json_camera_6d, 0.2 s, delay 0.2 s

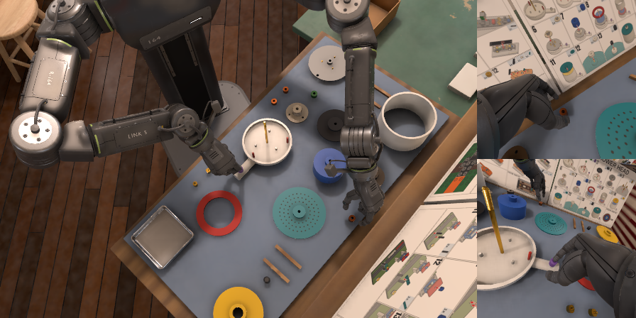R -8 7 1065, 34 15 93, 53 79 -32, 12, tips 12 22 104, 12 58 107, 5 36 62, -8 34 55, -18 33 50. L 278 133 1000, -19 57 80, -63 -70 35, 24, tips 13 -14 104, 13 -65 105, 6 -37 62, -8 -34 55, -18 -32 50. Base. Camera 1904, -11 -37 -92
{"right": {"position": [-0.008, 0.007, 1.065], "rotation": [0.776, -0.601, -0.193, 0.529, 0.786, -0.321], "gripper": 0.012, "thumb": [0.012, 0.022, 0.104], "index": [0.012, 0.058, 0.107], "middle": [0.005, 0.036, 0.062], "ring": [-0.008, 0.034, 0.055], "little": [-0.018, 0.033, 0.050]}, "left": {"position": [0.278, 0.133, 1.000], "rotation": [-0.754, 0.436, -0.492, -0.629, -0.697, 0.346], "gripper": 0.024, "thumb": [0.013, -0.014, 0.104], "index": [0.013, -0.065, 0.105], "middle": [0.006, -0.037, 0.062], "ring": [-0.008, -0.034, 0.055], "little": [-0.018, -0.032, 0.050]}, "base": [0.000, 0.000, 0.000]}

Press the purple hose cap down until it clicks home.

{"right": {"position": [-0.033, 0.009, 1.041], "rotation": [0.777, -0.599, -0.194, 0.529, 0.788, -0.316], "gripper": 0.025, "thumb": [0.012, 0.014, 0.104], "index": [0.012, 0.068, 0.105], "middle": [0.005, 0.036, 0.062], "ring": [-0.008, 0.034, 0.055], "little": [-0.017, 0.033, 0.049]}, "left": {"position": [0.281, 0.143, 1.021], "rotation": [-0.754, 0.436, -0.492, -0.629, -0.697, 0.345], "gripper": 0.015, "thumb": [0.013, -0.020, 0.104], "index": [0.013, -0.057, 0.105], "middle": [0.006, -0.037, 0.062], "ring": [-0.008, -0.034, 0.056], "little": [-0.018, -0.033, 0.050]}, "base": [0.000, 0.000, 0.000]}
